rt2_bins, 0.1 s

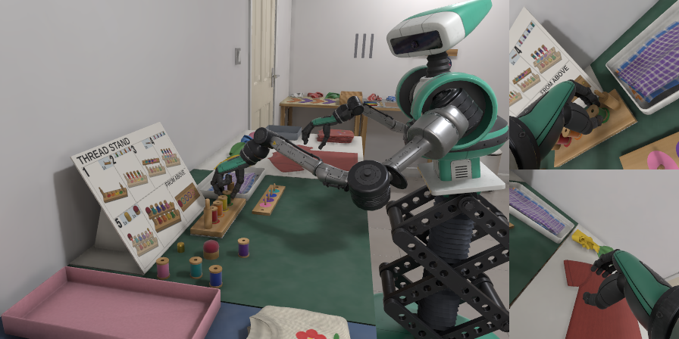R 451 -293 113, 27 -1 -96, 96 -5 27, 47, tips 14 16 124, 21 78 125, 4 78 125, -13 78 122, -28 80 110. L 667 196 56, 10 4 -99, -99 5 -10, 17, tips 16 -31 124, 23 -62 125, 6 -64 125, -10 -43 56, -22 -42 51. Base. Camera 331 1307 496, 21 -93 -30, -97 -22 1

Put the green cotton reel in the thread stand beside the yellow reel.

0 128 128 128 128 128 128 130 128 128 128 128 128 128 128 128 128 128 128 128 128 128 128 128 128 127 128 128 128 248 128 128 128 128 128 128 128 128 128 128 128 128 128 128 128 128 128 128
